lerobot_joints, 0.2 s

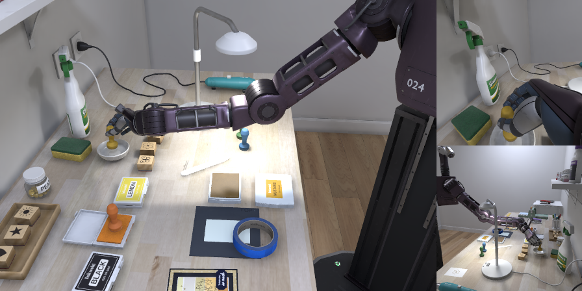R joints 36 25 26 44 -57 -53 134, 507 -635 89, 56 -55 -61, -64 -76 9, 18, tips 13 25 104, 18 54 105, 3 56 106, -11 49 102, -23 51 92. Torso joints 679. Camera 882 260 672, -54 -63 -57, -76 65 0
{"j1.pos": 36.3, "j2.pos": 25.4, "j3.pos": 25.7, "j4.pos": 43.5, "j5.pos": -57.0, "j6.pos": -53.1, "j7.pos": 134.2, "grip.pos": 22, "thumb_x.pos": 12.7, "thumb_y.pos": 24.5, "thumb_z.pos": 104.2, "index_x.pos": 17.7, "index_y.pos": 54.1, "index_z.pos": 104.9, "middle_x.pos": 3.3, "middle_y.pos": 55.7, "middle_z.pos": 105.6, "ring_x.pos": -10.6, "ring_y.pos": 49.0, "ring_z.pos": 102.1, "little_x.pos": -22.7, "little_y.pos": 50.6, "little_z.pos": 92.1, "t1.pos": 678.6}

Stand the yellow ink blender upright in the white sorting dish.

{"j1.pos": 37.7, "j2.pos": 26.2, "j3.pos": 24.2, "j4.pos": 37.0, "j5.pos": -59.7, "j6.pos": -50.8, "j7.pos": 139.9, "grip.pos": 4, "thumb_x.pos": 12.8, "thumb_y.pos": 31.0, "thumb_z.pos": 102.5, "index_x.pos": 17.9, "index_y.pos": 50.5, "index_z.pos": 104.0, "middle_x.pos": 3.5, "middle_y.pos": 52.1, "middle_z.pos": 104.6, "ring_x.pos": -10.6, "ring_y.pos": 49.0, "ring_z.pos": 102.1, "little_x.pos": -22.6, "little_y.pos": 50.6, "little_z.pos": 92.1, "t1.pos": 678.6}
